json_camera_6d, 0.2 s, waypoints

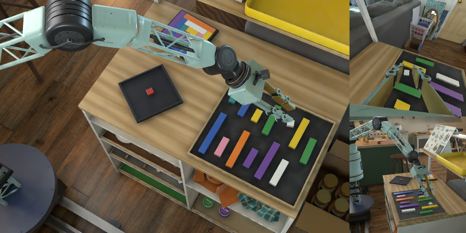R 386 -17 1565, 74 46 49, -27 87 -42, 36. Base. Camera 2293, -8 -45 -89
{"arm": {"position": [0.386, -0.017, 1.565], "rotation": [0.615, -0.176, -0.769, -0.271, 0.868, -0.416], "gripper": 0.036}, "base": [0.000, 0.000, 0.000]}

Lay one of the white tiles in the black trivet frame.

{"arm": {"position": [0.387, -0.017, 1.565], "rotation": [0.612, -0.175, -0.772, -0.271, 0.870, -0.413], "gripper": 0.036}, "base": [0.000, 0.000, 0.000]}
